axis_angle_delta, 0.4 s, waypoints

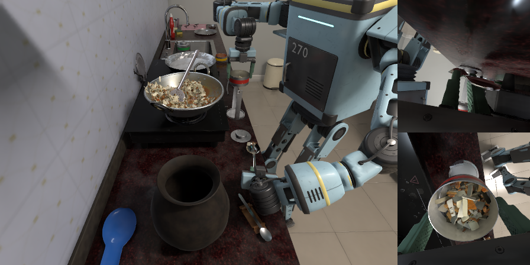R 283 -180 1026, 0 1 -100, -95 32 0, 93. L 408 228 846, -40 -79 -47, 89 -45 0, 13. Base. Camera 772 668 1453, -25 -74 -62, -95 33 -1

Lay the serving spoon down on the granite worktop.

right position: 0.0 0.0 0.1; rotation: 0.10 0.72 0.69 0.2; gripper: 8.7
left position: 0.0 0.0 -2.7; gripper: 0.0
